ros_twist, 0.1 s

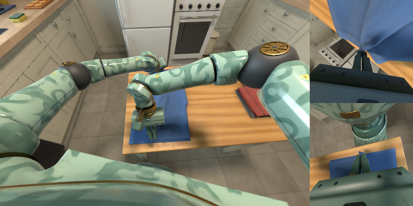R 283 44 71, -42 -24 -87, -28 95 -13, 5. L 719 81 45, 68 -23 -70, -25 83 -51, 5. Base. Camera 177 14 498, 52 11 -85, 20 -98 0

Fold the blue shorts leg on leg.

right_twist: {linear: {x: -0.021, y: 0.077, z: -0.083}, angular: {x: -0.06, y: -0.04, z: 0.00}}
right_gripper: {position: 0.000}
left_twist: {linear: {x: -0.009, y: 0.031, z: -0.034}, angular: {x: -0.03, y: -0.02, z: 0.00}}
left_gripper: {position: 0.004}
cmd_vel: {linear: {x: 0.000, y: 0.000}, angular: {z: 0.00}}
